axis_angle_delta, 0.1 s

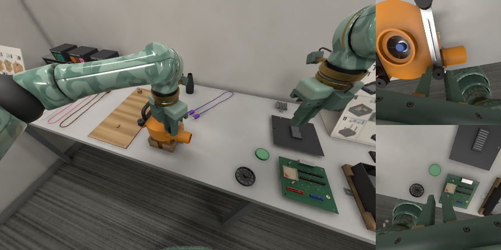R 441 -302 1019, 0 -2 -100, 17 -99 2, 14. L 471 55 948, 0 0 -100, -69 -73 0, 25. Base. Head 0 48. Camera 178 0 1293, 67 0 -74, 0 -100 0

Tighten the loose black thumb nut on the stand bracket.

right position: 0.0 0.0 0.0
left position: 0.0 -0.1 0.0; rotation: 0.00 0.00 1.00 27.7; gripper: 3.8
base: 0.0 0.0 0.0
